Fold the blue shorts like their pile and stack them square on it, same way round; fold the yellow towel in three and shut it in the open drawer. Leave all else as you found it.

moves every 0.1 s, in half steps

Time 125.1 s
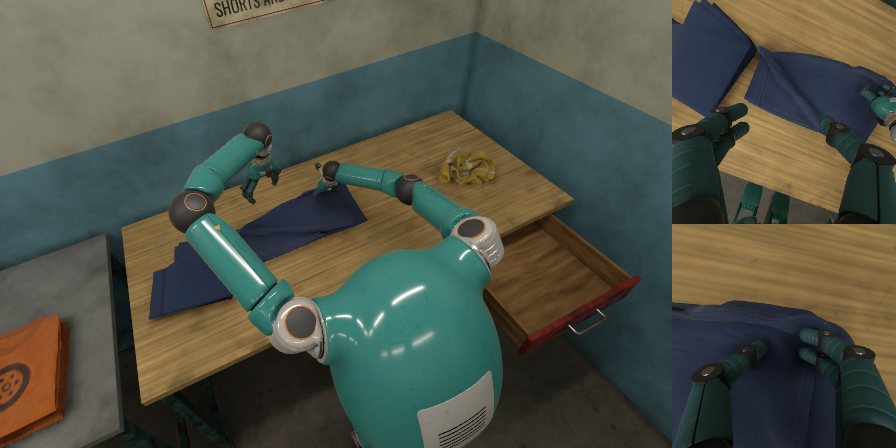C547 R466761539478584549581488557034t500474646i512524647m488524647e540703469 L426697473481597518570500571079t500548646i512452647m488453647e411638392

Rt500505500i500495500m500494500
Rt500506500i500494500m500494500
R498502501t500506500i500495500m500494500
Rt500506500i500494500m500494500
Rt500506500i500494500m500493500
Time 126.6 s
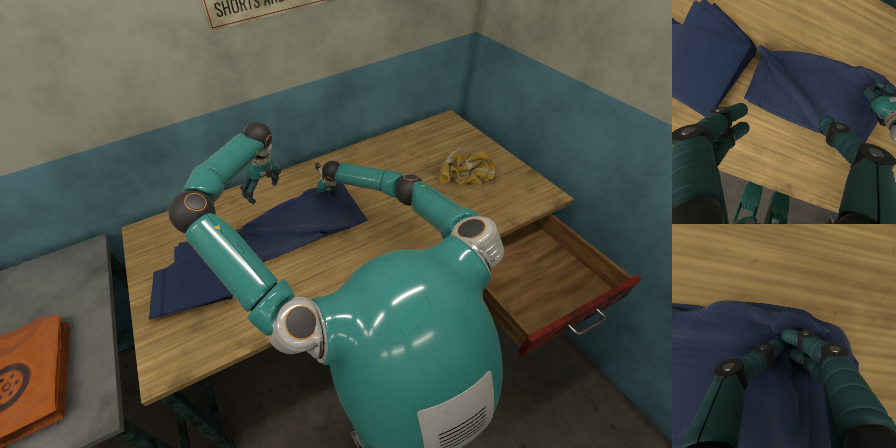C547 R466761539478584550581488557000t500492646i512505648m488511647e540703469 L426697473481597518570500571079t500548646i512452647m488453647e411638392

Rt500525485i500480489m500478490
Rt500524486
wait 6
R500496500
R503488500
R504482502500500500500
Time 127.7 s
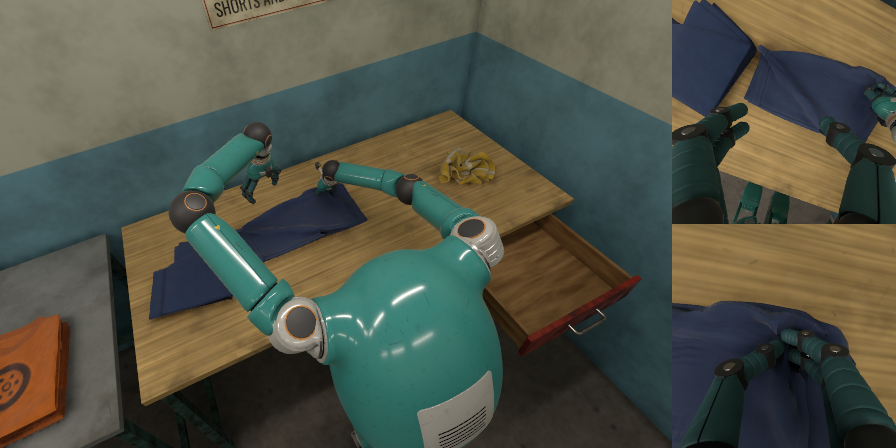C547 R466760539478584549581488557000t500493645i512505647m488508646e541702469 L426697473482597518570500571079t500548646i512452647m488453647e411638392

R507480505
R511484509
R516490512
R517494514
R517496514
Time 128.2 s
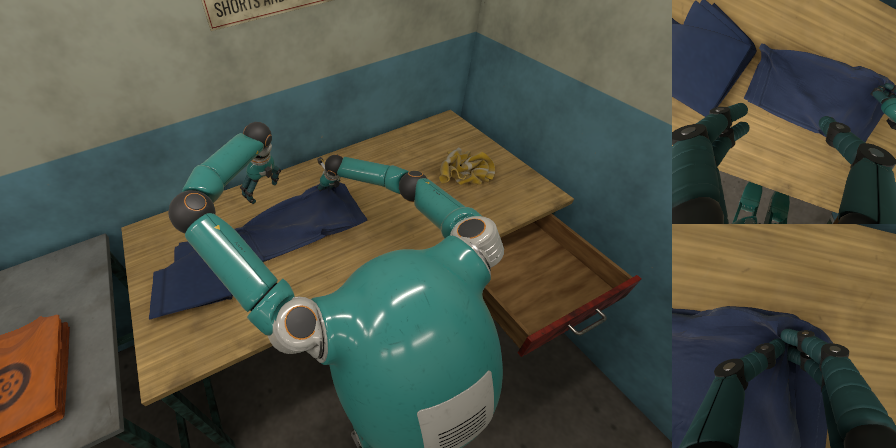C547 R469756541478584549581488557000t500493645i512505647m488507646e543701470 L426697473481597518570500571079t500548646i512452647m488453647e411638392

R516498512
R515498511
hold
hold
hold
hold
